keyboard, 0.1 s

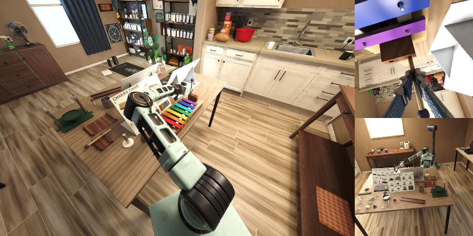R 112 535 862, 51 46 73, -82 0 58, 10. Base. Camera 1493, 0 71 70, 100 0 0

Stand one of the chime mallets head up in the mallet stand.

> x10
